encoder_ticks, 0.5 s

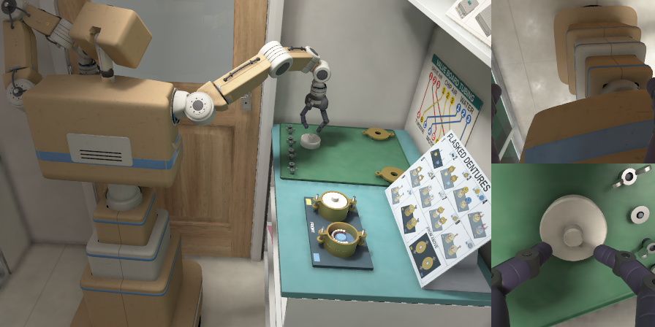R joints -37 131 -12 58 -50 55 31, 326 -682 83, 0 0 -100, 50 87 0, 37, tips 0 -27 146, 0 26 147. L joints 139 19 -80 140 -65 46 -44, 185 129 172, 0 0 -100, 0 -100 0, 126, tips 0 75 146, 0 -74 147. Torso joints 432. Base. Camera -1127 -482 895, 82 3 -57, 7 -100 4
1624,3536,1912,2710,1480,2675,2400,37,0,-27,146,0,26,147,3634,2267,1139,3641,1313,2569,1546,126,0,75,146,0,-74,147,432,0,0,2048

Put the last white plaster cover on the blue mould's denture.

1592,3501,1948,2731,1506,2619,2424,37,0,-27,146,0,26,147,3634,2267,1139,3642,1313,2569,1546,126,0,75,146,0,-74,147,432,0,0,2048
